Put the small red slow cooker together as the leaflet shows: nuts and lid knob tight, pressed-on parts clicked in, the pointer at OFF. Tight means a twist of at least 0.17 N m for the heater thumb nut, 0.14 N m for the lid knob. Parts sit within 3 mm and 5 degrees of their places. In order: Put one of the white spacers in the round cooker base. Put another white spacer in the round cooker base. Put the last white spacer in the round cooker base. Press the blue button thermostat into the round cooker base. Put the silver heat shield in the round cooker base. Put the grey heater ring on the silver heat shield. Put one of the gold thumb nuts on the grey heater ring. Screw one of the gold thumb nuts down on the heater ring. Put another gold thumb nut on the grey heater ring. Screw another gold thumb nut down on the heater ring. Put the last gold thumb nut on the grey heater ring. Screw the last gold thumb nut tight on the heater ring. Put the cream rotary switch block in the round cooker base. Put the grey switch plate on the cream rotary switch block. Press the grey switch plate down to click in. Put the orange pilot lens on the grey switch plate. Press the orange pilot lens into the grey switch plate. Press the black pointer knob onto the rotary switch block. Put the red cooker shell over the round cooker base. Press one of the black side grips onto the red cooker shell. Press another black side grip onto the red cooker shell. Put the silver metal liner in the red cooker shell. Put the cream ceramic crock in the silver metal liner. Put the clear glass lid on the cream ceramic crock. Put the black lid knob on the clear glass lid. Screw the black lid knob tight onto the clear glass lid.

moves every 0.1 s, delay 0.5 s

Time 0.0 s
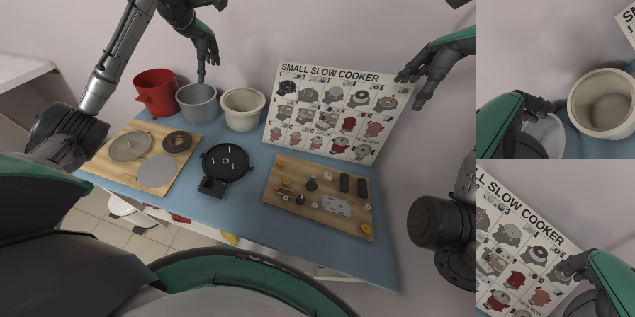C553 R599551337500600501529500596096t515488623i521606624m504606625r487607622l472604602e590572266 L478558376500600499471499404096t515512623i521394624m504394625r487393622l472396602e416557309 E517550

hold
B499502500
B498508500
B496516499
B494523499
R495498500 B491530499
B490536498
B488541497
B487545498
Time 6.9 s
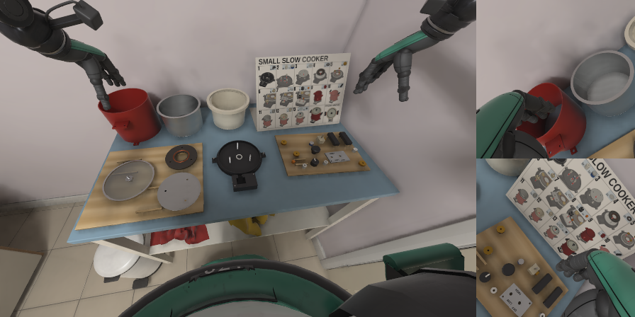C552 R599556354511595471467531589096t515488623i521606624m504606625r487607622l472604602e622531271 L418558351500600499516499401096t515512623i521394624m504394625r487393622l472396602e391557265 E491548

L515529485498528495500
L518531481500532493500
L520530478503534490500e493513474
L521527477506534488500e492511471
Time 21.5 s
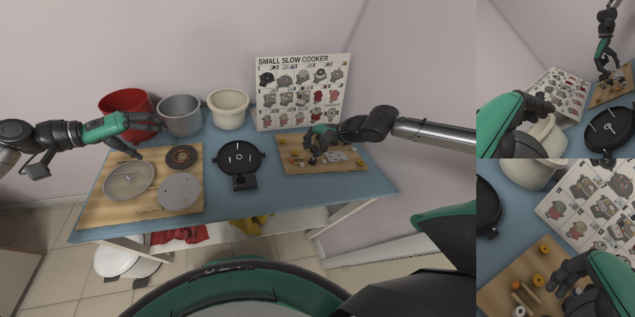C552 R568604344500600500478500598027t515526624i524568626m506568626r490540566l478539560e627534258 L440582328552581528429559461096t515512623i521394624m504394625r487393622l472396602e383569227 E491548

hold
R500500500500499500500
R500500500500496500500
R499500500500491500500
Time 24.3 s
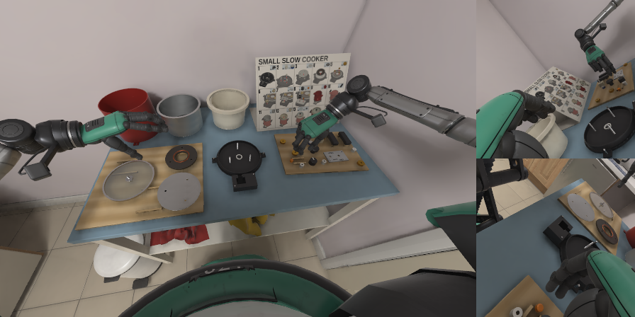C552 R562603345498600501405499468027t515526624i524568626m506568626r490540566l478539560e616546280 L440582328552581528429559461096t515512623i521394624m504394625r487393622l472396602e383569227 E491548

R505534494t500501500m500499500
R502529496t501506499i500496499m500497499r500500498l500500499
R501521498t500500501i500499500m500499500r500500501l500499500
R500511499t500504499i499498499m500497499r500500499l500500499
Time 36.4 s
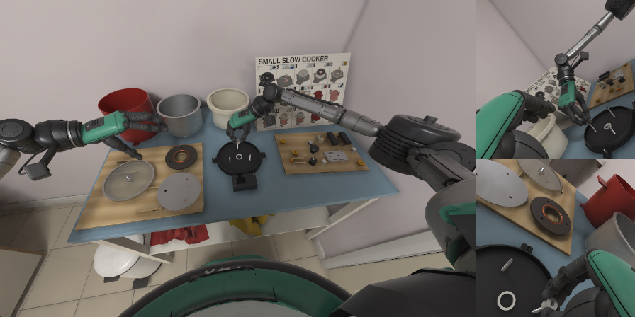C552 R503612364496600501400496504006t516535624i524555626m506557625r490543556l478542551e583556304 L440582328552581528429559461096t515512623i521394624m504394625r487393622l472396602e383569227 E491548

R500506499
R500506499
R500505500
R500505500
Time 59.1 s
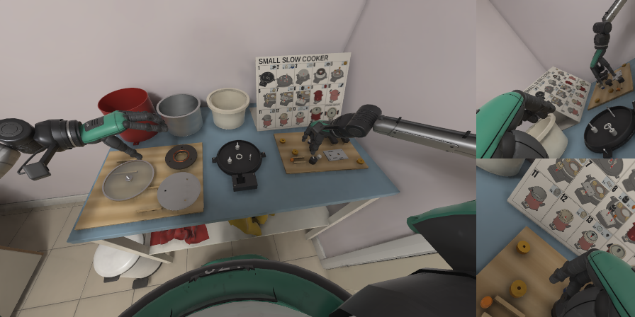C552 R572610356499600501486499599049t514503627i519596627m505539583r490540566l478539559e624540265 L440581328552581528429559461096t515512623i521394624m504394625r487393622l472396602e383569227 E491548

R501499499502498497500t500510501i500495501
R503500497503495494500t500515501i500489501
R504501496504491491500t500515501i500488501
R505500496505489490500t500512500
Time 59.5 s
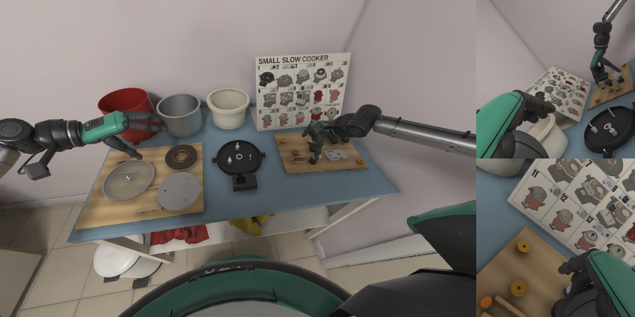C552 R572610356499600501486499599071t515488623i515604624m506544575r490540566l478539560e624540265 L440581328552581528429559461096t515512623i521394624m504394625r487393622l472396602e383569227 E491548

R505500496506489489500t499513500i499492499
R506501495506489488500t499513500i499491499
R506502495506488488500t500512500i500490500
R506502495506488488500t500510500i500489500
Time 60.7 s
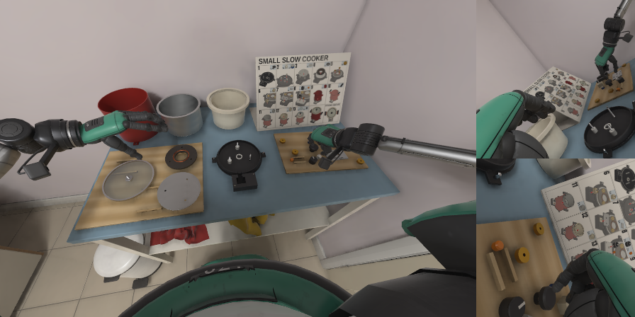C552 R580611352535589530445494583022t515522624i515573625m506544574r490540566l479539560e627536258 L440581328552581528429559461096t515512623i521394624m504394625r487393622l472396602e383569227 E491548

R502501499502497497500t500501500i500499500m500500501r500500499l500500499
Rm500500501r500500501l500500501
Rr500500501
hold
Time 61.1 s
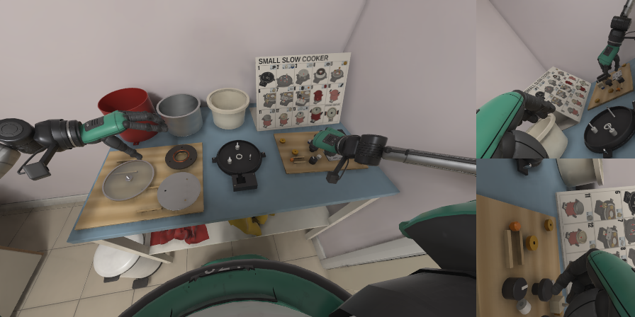C552 R583611351543580542432498574017t515525624i515569625m506544574r490540566l479539560e627534256 L440581328552581528429559461096t515512623i521394624m504394625r487393622l472396602e383569227 E491548

R500500500t500501500i500499500
R500507500t500504500i500497500m500500499l500500499
R500514501499500500500t500501500i500499500m499500500
R500517502t500504499i500497499m500500499
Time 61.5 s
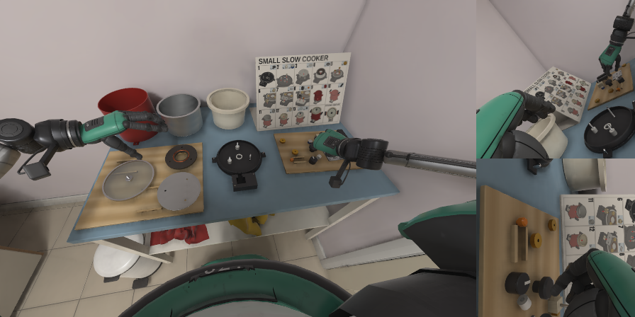C552 R583612350544578544430499572014t515526624i515567625m506544574r490540566l478539560e627533256 L440581328552581528429559461096t515512623i521394624m504394625r487393622l472396602e383569227 E491548

R501517501t500498500i500501500m500500501l501500500
R502514501
R501510501
R501505501
hold
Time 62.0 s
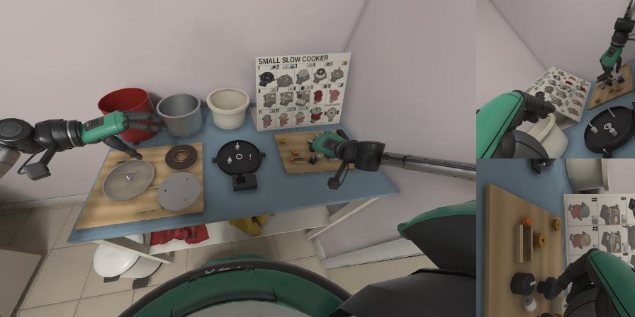C552 R583616351544579543431499572011t515528624i515566625m506544574r490540566l478539559e627536258 L440581328552581528429559461096t515512623i521394624m504394625r487393622l472396602e383569227 E491548

R500500500
hold
Rt500502500i500499500
R499501499i500498500m500500499
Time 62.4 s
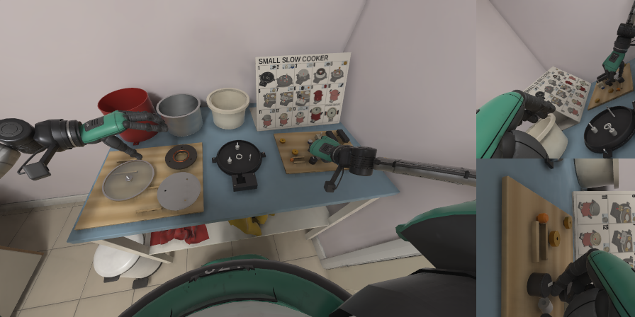C552 R584621351544579543430499572013t515527624i516567625m506544575r490540566l479540559e626538259 L440581328552581528429559461096t515512623i521394624m504394625r487393622l472396602e383569227 E491548

Rt500506499i500494499m500500498r500500498l500500499
R499501499t500499500i499500500m500500499r500500501l500499500
Rt500504499i500496499r499500500
R500500500t500499501i500501501m500500501r500500501l500500501
Rt500502500i500497500
Rt500507498i501492498m500500498r500500497l500501498
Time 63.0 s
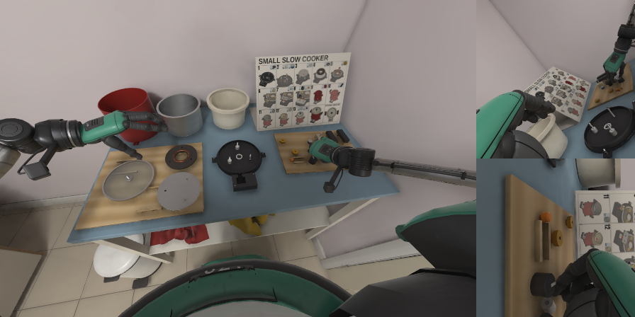C552 R584622351544579543430499572010t515529624i516564625m506544574r490540565l479540559e626538259 L440581328552581528429559461096t515512623i521394624m504394625r487393622l472396602e383569227 E491548

Rt500503500i500497500m500500501r499500500l501500500
Rt500499501i500502501m500500501r500500501
Rt500501500i500499500m500500501r500500501l500500501
Rt501507498i501492497m500500497r500501497l500500498
Rt501509498i502490497r500500497
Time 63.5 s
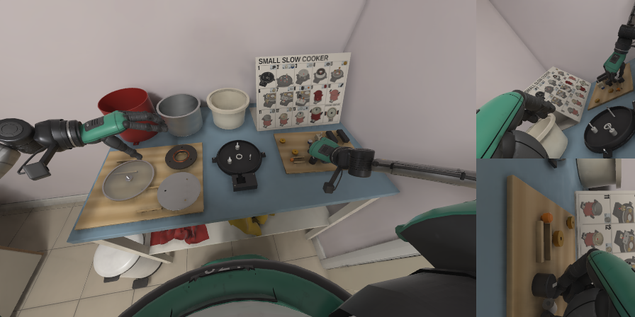C552 R584622351544579543430499572005t515532623i516560625m506543573r490540565l479539559e626539259 L440581328552581528429559461096t515512623i521394624m504394625r487393622l472396602e383569227 E491548

Ri501492498m500500497r500500497l501500497
Rm500500497r500500497
Rt501508498m500500497l501501498
Rt500509497i501492497m500500497r500500497l500500498
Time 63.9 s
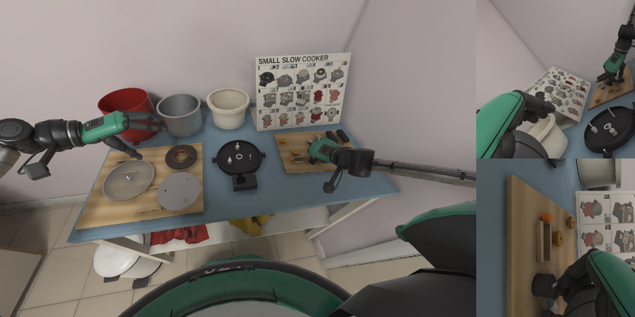C552 R584622351544579543430499572003t515533624i516560625m506543573r490540565l479539559e626539259 L440581328552581528429559461096t515512623i521394624m504394625r487393622l472396602e383569227 E491548

R500498500i501491497m500500497l500500498
R500493500m500500497r500501497l500500498
R500488500
R500487500t501509498m500500497r500501498l500501498
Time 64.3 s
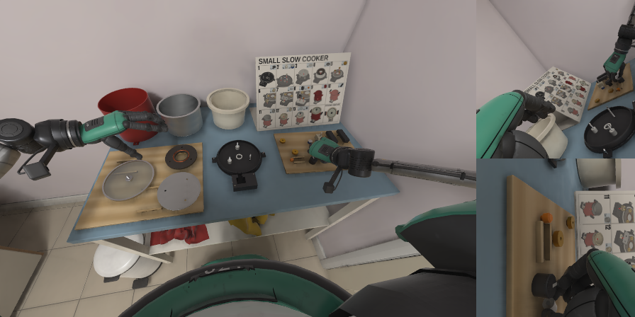C552 R584622351544579543430499572003t515534624i516559625m507544569r490540561l479540556e626539259 L440581328552581528429559461096t515512623i521394624m504394625r487393622l472396602e383569227 E491548

R500489500
R500494500
Rm500501499r500501499l500501499
hold
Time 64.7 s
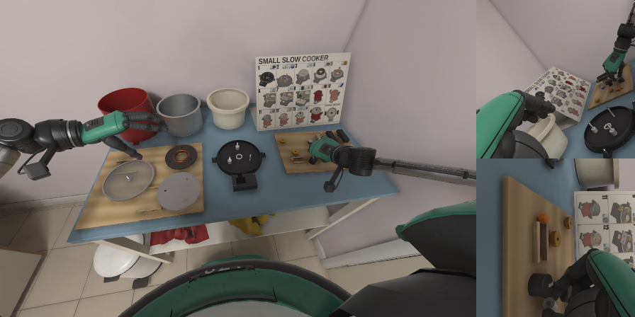C552 R583619351544579544430499572002t515534624i516559625m507544566r490541558l479540553e626537258 L440581328552581528429559461096t515512623i521394624m504394625r487393622l472396602e383569227 E491548

hold
R500489500
R497479500499501502500
R489480500495502507500
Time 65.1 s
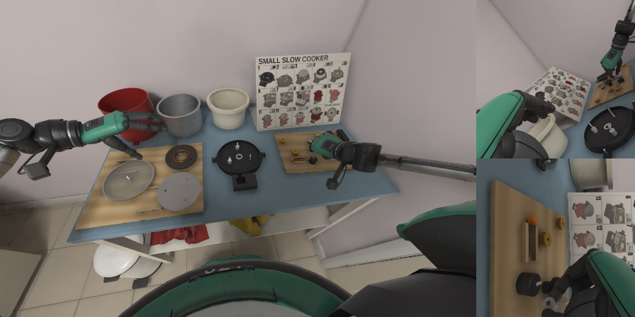C552 R583617351544579543430499572003t515534624i516559625m507545563r490542556l478541551e627536257 L440581328552581528429559461096t515512623i521394624m504394625r487393622l472396602e383569227 E491548

R479488500491503513500
R471493501488504518500
R466496502485505521500
R463497502484506524500
R461498501483507525500
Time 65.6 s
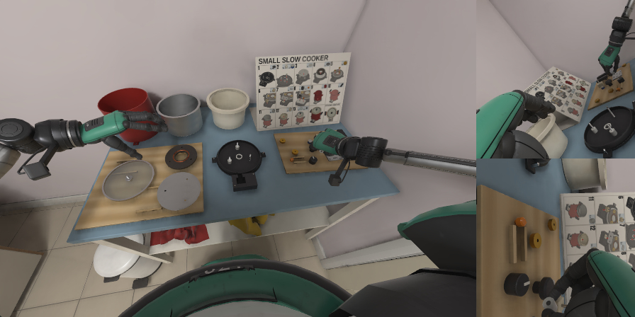C552 R581610351541582540432498573003t515534624i516559625m507545563r490542556l478542551e627534256 L440581328552581528429559461096t515512623i521394624m504394625r487393622l472396602e383569227 E491548

R461498500483507525500
R461499500483506525500
R461499501484506525500
R461500501483507525500e490515517
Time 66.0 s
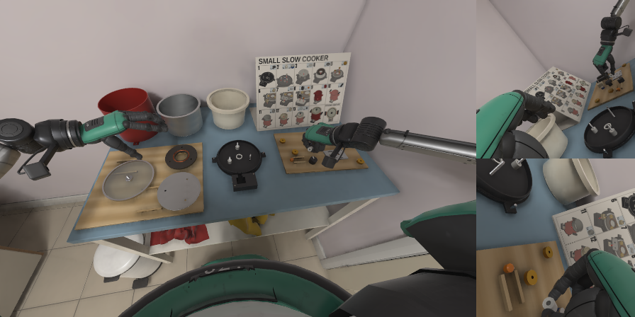C552 R566609351515597520439493579003t515534624i516559625m507545563r490542556l478542551e626538261 L440581328552581528429559461096t515512623i521394624m504394625r487393622l472396602e383569227 E491548

R461501500483507525500e490514516
R461500500484506525500
R463501499485506523500
R466501499486506521500
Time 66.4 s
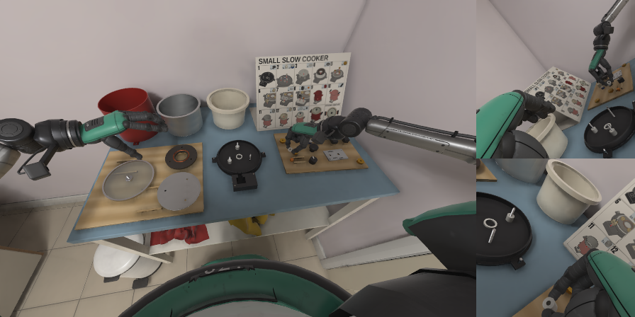C552 R548608351479598496449493586003t515534624i516559625m507545563r490542556l478542551e622545268 L440581328552581528429559461096t515512623i521394624m504394625r487393622l472396602e383569227 E491548

R471501500488505518500
R476502500490504514500
R481505499494502509500
R485508499498501504500
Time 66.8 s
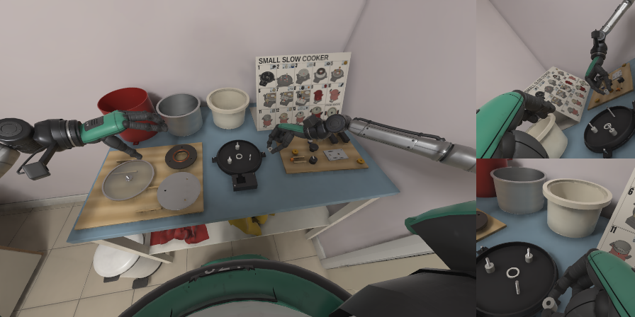C552 R530608350445580477459498591003t515534624i516559625m507545563r490542556l478542551e617552275 L440581328552581528429559461096t515512623i521394624m504394625r487393622l472396602e383569227 E491548

R492506499t502509497i501492498r499501499
R497502499
hold
hold
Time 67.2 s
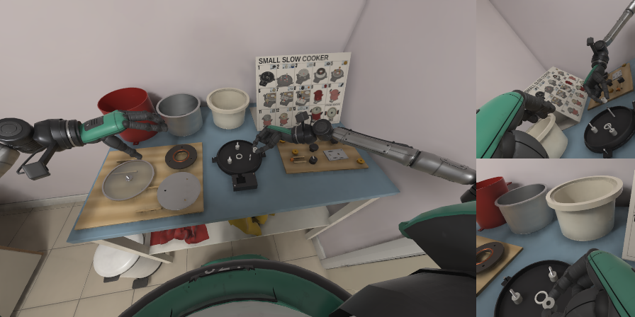C552 R518609350428563470464503593003t515534624i516559625m507545563r490542556l478542551e613559278 L440581328552581528429559461096t515512623i521394624m504394625r487393622l472396602e383569227 E491548

R502503500502501501500
R503506500503502501500
hold
hold
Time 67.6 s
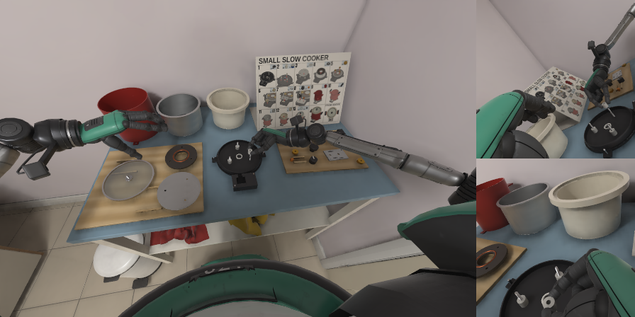C552 R516610350427562471464503593003t516535624i516560625m507545563r490543556l478542551e612561278 L440581328552581528429559461096t515512623i521394624m504394625r487393622l472396602e383569227 E491548

R500500500
hold
hold
R500501500502501500500
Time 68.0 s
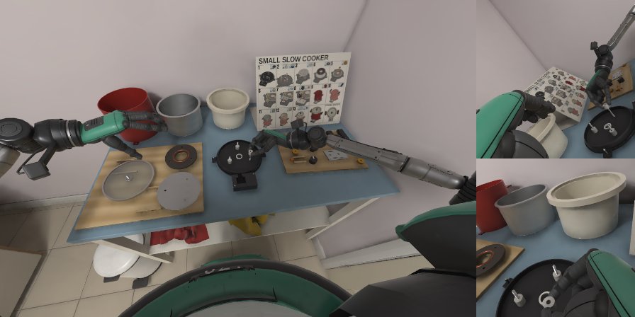C552 R517612350426562473466500594003t516535624i516560625m507545563r490543556l478542551e612561277 L440581328552581528429559461096t515512623i521394624m504394625r487393622l472396602e383569227 E491548

R500502500504502501500
R500503499
R500504499
R500505500
R500506500
R500506500
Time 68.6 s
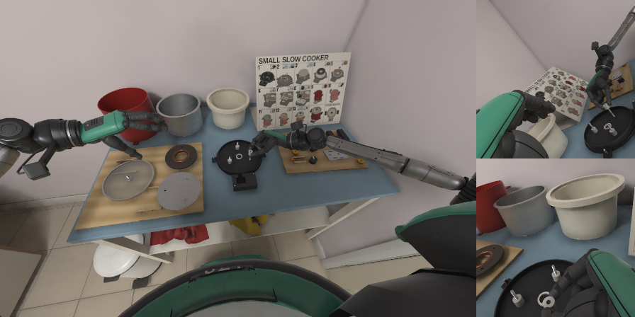C552 R517613350426563476467497594003t516535624i516560625m507545563r490543556l478542551e612562276 L440581328552581528429559461096t515512623i521394624m504394625r487393622l472396602e383569227 E491548

R500505500
R500505500
R500505500t500508498i502490497
R500506500
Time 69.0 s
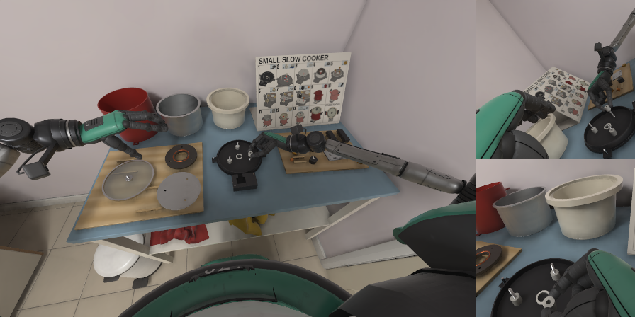C552 R517615350425562477468496595003t516535624i516560625m507545563r490543556l478542551e612563276 L440581328552581528429559461096t515512623i521394624m504394625r487393622l472396602e383569227 E491548

R500506500
R500505500
R500506499
R500499499
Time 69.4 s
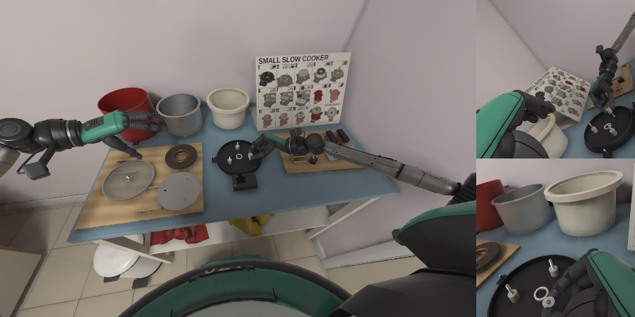C552 R517617350425562477468496595003t516535624i516560625m507545563r490543556l478542551e611565276 L440581328552581528429559461096t515512623i521394624m504394625r487393622l472396602e383569227 E491548

hold
hold
hold
hold
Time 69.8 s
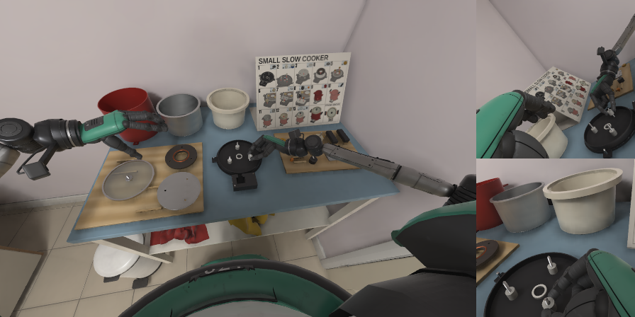C552 R517619350426563478468496595003t515534624i516559625m507545563r490543556l478542551e611566276 L440581328552581528429559462096t515512623i521394624m504394625r487393622l472396602e383569227 E491548

hold
R500501500
R500504500
R500506500
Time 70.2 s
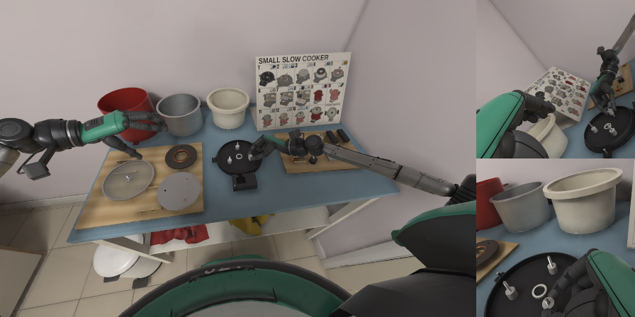C552 R517618350426563477468496595003t515534624i516559625m507545563r490543556l478542551e611565276 L440581328552581528429559461096t515512623i521394624m504394625r487393622l472396602e383569227 E491548

R500500500500500500500
hold
hold
hold
hold
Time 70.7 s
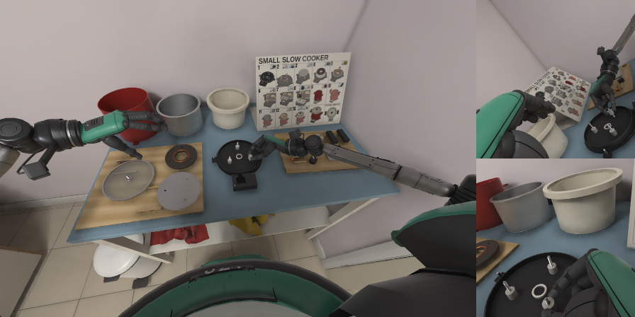C552 R517619350425563477468496595003t515534624i516559625m507545563r490543556l478542551e611566276 L440581328552581528429559461096t515512623i521394624m504394625r487393622l472396602e383569227 E491548

hold
R499495499t501508498i500494498
R500490499
R500488500i501493498
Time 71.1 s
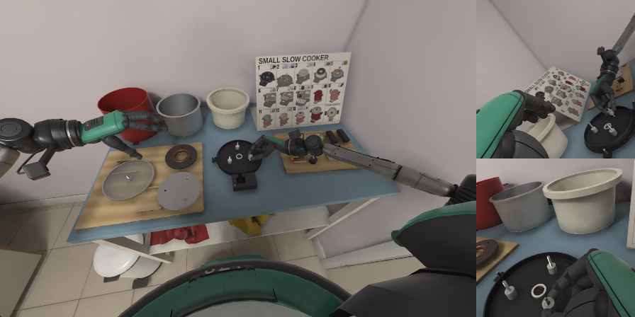C552 R517619350426563477468496595003t515534624i516559625m507545563r490543556l478542551e611565276 L440581328552581528429559461096t515512623i521394624m504394625r487393622l472396602e383569227 E491548

R500488500
R500489500
R500490500
R500493500i501491497
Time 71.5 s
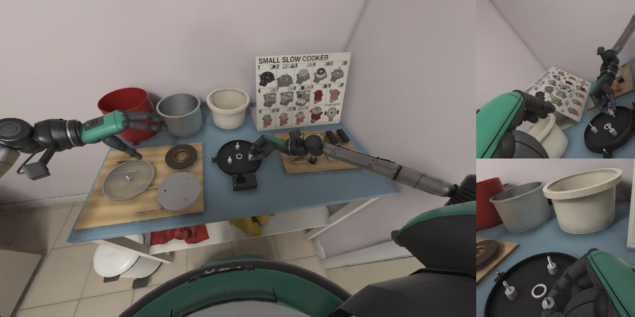C552 R517617350426563477468496595003t515534624i516559625m507545563r490543556l478542551e611564275 L440581328552581528429559461096t515512623i521394624m504394625r487393622l472396602e383569227 E491548

Rt501508497
hold
hold
R499501500499499500500
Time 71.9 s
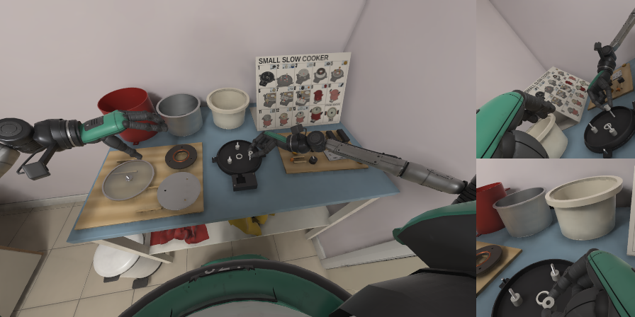C552 R517613350426563477468496595003t515534624i516560626m507545563r489543556l478542551e613562276 L440581328552581528429559461096t515512623i521394624m504394625r487393622l472396602e383569227 E491548

R499502500497499499500
R499503500496499499500
R499505499
R500506500
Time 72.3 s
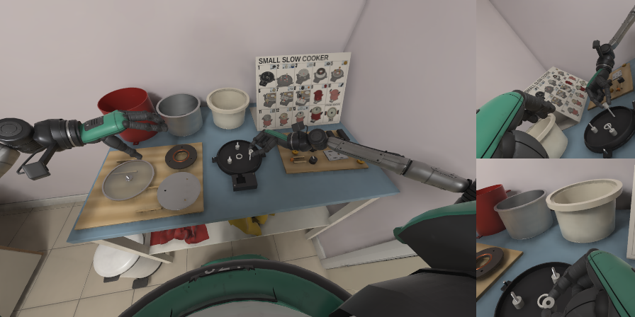C552 R517611350425563477468496595003t515534624i516559625m507545563r489543556l478542551e613562276 L440581328552581528429559461096t515512623i521394624m504394625r487393622l472396602e383569227 E491548

R500506500
R500505499
R500505499
R500506500
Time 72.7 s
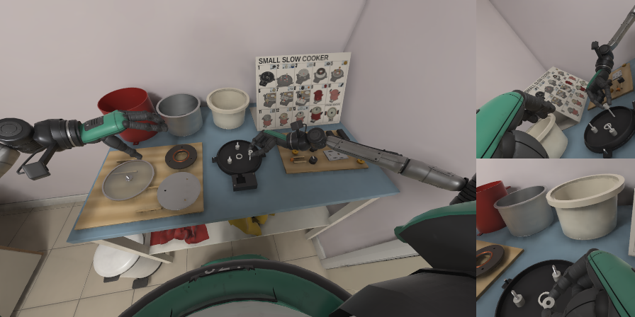C552 R516613350426562474466500594003t515534624i516559625m507545563r489543556l478542551e612562277 L440581328552581528429559461096t515512623i521394624m504394625r487393622l472396602e383569227 E491548

R500506500
R500505500
R500505500
R500505500
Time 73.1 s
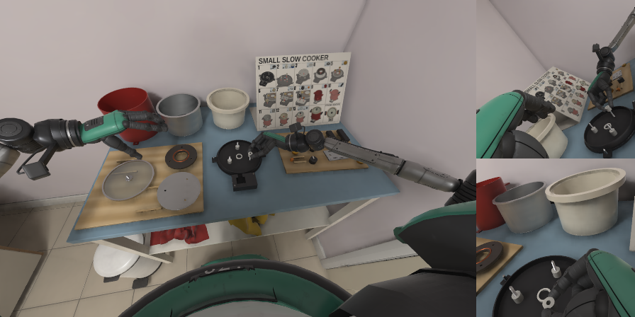C552 R516615350426562474466500594003t515534624i516559625m507545563r489543556l478542551e611563277 L440581328552581528429559461096t515512623i521394624m504394625r487393622l472396602e383569227 E491548

R500506499
R500499500
hold
hold
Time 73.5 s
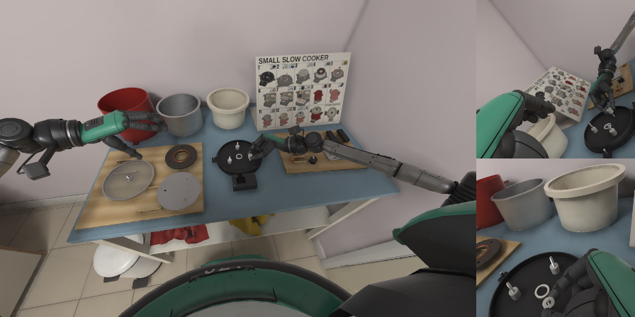C552 R516618350426562473466500594003t515534624i516559625m507545563r489543556l478542551e610565277 L440581328552581528429559461096t515512623i521394624m504394625r487393622l472396602e383569227 E491548

hold
R500500499
hold
hold
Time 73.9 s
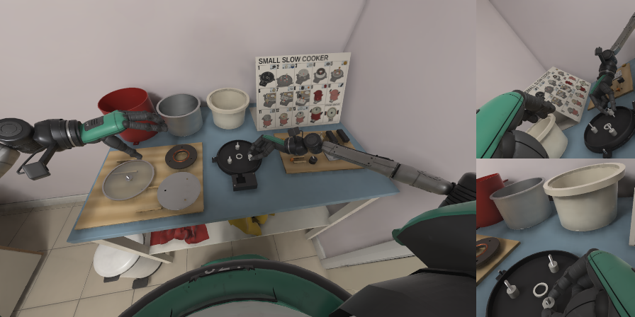C552 R516618350427563474466500594003t515534624i516559625m507545563r490543556l478542551e610565277 L440581328552581528429559461096t515512623i521394624m504394625r487393622l472396602e383569227 E491548

R500502500
R500505500
R500507499
R500499500
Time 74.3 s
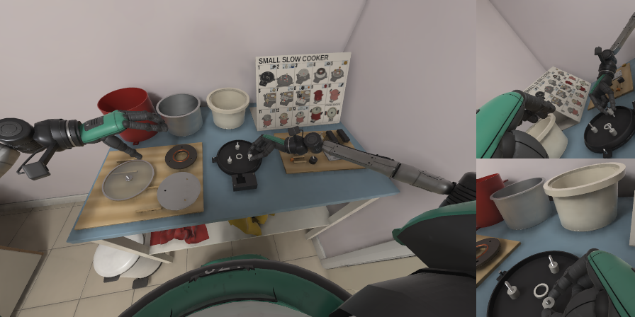C552 R516618350426562474466500594003t515534624i516559625m507545563r489543556l478542551e610565277 L440581328552581528429559461096t515512623i521394624m504394625r487393622l472396602e383569227 E491548

hold
R499500500
hold
hold
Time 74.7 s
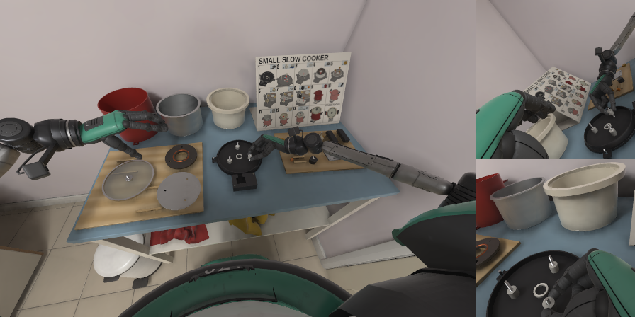C552 R516619350427563474466500594003t515534624i516559625m507545563r490543556l478542550e610566277 L440581328552581528429559462096t515512623i521394624m504394625r487393622l472396602e383569227 E491548

hold
R500495499t501505499i501494498
R500491499r500500501
R500488500m500500501l501500501
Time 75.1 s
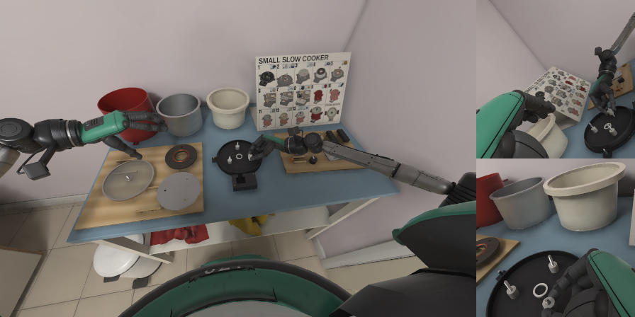C552 R516618350427563474466500594003t515534624i516559625m507545563r490543556l478542551e610565276 L440581328552581528429559461096t515512623i521394624m504394625r487393622l472396602e383569227 E491548

R500488499t501507498
R500489499
R500490500
R500494500i501493498
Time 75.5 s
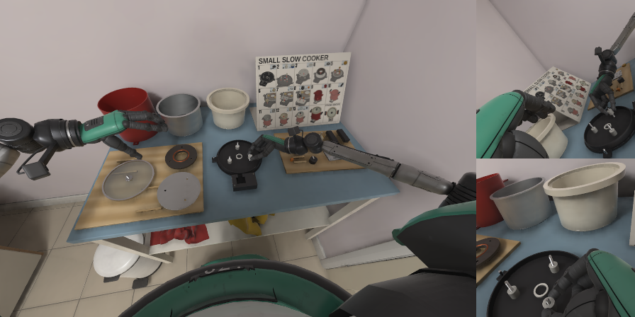C552 R516617350426562474466500594003t515534624i516559625m507545563r489543556l478542551e611564276 L440581328552581528429559461096t515512623i521394624m504394625r487393622l472396602e383569227 E491548

hold
Rm500500499
Rt501507498r500500499l500500499
Ri501492497
